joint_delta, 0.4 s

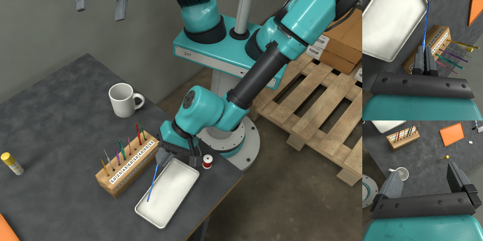R joints -14 0 126 -41 14 157, 545 -228 384, 70 27 -66, 68 -51 53, 94. L joints -7 44 105 -151 3 5, 724 31 116, 55 -32 -77, 38 -72 58, 3. Camera 1057 251 823, -54 -26 -80, -45 89 1

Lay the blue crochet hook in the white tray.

R500500500501500499500 L483521566597707204498
